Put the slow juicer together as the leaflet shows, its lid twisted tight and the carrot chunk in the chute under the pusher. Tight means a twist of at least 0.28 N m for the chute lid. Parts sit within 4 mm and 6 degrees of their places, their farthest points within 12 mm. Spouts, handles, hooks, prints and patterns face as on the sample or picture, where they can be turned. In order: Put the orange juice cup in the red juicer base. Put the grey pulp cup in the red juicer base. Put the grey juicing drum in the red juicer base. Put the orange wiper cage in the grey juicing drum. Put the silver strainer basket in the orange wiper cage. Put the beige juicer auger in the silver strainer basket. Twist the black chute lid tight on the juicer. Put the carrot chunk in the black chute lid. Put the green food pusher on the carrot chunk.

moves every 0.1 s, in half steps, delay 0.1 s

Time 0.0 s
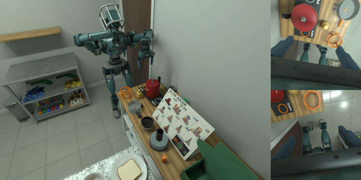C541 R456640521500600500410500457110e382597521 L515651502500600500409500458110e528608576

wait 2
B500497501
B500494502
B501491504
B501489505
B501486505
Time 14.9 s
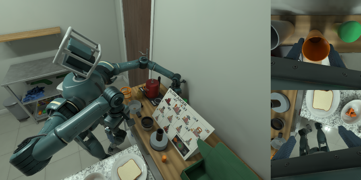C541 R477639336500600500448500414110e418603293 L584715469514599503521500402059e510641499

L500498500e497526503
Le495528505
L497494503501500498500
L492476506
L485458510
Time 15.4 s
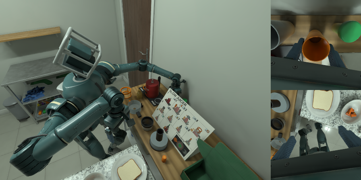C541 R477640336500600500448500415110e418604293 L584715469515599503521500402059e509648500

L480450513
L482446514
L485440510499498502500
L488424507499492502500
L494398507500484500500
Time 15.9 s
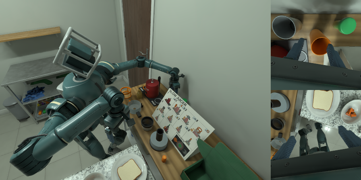C541 R477639336500600500448500414110e418604293 L580701473515599503521500402055e505642508

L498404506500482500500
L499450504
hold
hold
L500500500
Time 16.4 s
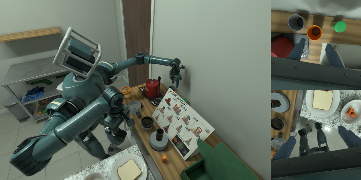C541 R477639336500600500448500414110e418604293 L579684474514599504531500405053e505637508

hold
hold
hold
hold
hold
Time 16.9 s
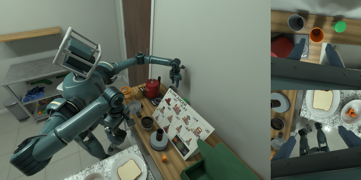C541 R477639336500600500448500414110e418604293 L579684474514599504531500405053e505637508

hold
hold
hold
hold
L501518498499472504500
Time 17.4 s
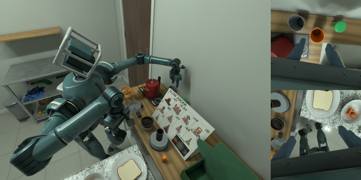C541 R477639336500600500448500414110e418604293 L579684474514599504531500405053e505637508

L501538498496444507531
L503548497495432509500
L503550497494430509500
L502550492492430508500
L502548492490430506500
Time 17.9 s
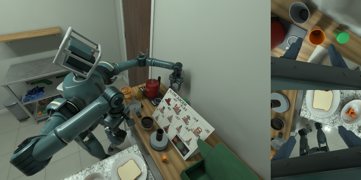C541 R477639336500600500448500414110e418604293 L579693473506600505570500429072e508640503

L503544495493442504500
L503538495493456502500
L501522496496476501500
hold
hold
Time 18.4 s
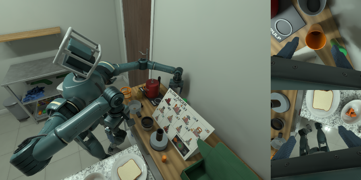C541 R477639336500600500448500414110e418604293 L580704471500600500595500469084e510645500

L502516501500500500500
L502532501
L500540500
L500538500
L500536500
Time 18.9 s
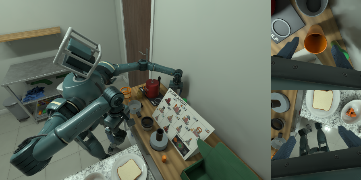C541 R477639336500600500448500414110e418604293 L580709471500600500595500469084e510647499

L500530500
L500518500
hold
L500500500
L500500500500500500470
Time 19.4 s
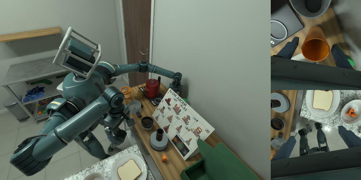C541 R477639336500600500448500414110e418604293 L580716471500600500595500469084e510650498

L500500500
hold
hold
hold
hold
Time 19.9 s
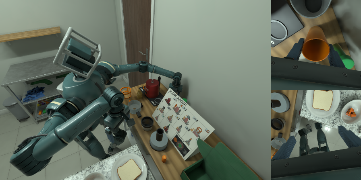C541 R477639336500600500448500414110e418604293 L580716471500600500595500469058e510650498

hold
L500500500500500500494
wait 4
L500480500
L500456500
L500424500500498500500
L499398498
L495380497500496500500
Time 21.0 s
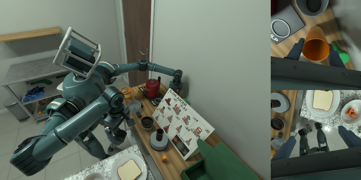C541 R477639336500600500448500414110e418604293 L580707471500600500595500470058e510646499

L492374498500494500500
L488372497
L481374495499496502500
L471378492499494502500e493446502
L461382490500494500500
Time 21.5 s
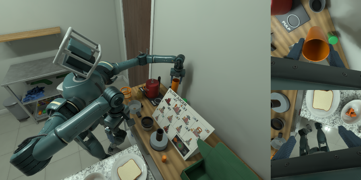C541 R477639336500600500448500414110e418604293 L577673471500600500596500473058e509633501

L440392486e479454523
L418414482500496500500e467450539
L396452480499494502500e454462556
L379484480e452490564
L371502486499496502500e452510564
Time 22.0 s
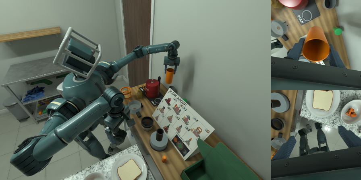C541 R477640335500600500448500415110e418604293 L558648467501600500598499478058e501620509

L369506500499494502500
L375508525
L387506542499496504500
L427504540e449520544
L465504532499498502500e464508528
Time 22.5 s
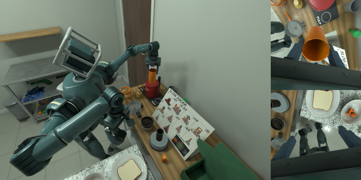C541 R477639336500600500448500414110e418604293 L525648470501600500598499482058e487627527

L484504527e472504519
L487504525e473502517
L486502527e473502516
L484500527500498500500e473504516
L487502524e475504514
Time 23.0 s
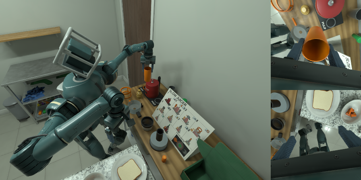C541 R477639336500600500448500415110e418604293 L519649479500600500599500483058e478628533

L491502516e478500513
L495500509e488500507
Le498500501
L500500500499500502500
L500500500
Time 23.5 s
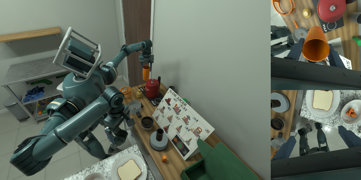C541 R477639336500600500448500414110e418604293 L516649483500600500599500484058e474629535

hold
B501499508
B502496525
B503493543
B504492553
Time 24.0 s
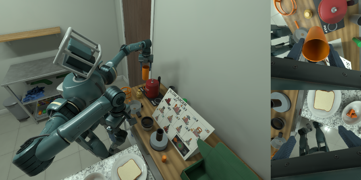C541 R480639337500600500451500413110e422604293 L514649485500600500599500487058e470628536

B505492553
B504493543
B502496527
hold
hold
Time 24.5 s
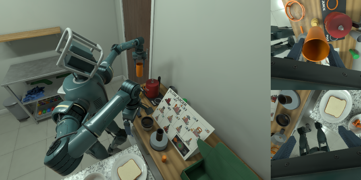C541 R493639346500600500466500406110e443604293 L502649498500600500600500504058e450629541

hold
hold
hold
hold
R484500492500506500500 L511520514
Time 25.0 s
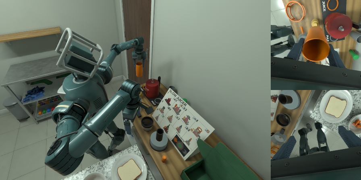C541 R492639346500600500466500406110e443604293 L502649498500600500600500504058e450628541

R466500483500512500500 L523542529500502500500
R459500480500516500500 L529558546500504500500
R457500479500518500500 L530568562501504498500
R457500479500518500500e479508489 L522570573501504498500e477554506
R457500479500516500500e461510480 L513568578500506500500e468542506
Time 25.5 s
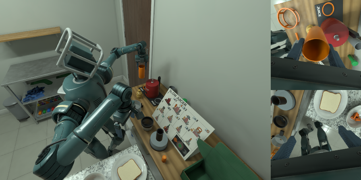C541 R483639341500600500454500411110e436606289 L509663510500600500600500501058e449638542

R455502478500516500500 L508570582e463534506
R457500479500516500500 L510570579501504498500e467528504
R462498481499516502500 L519574561501506498500e479512503
R466500483499514502500 L525586544
R481502488 L530588524501504498500
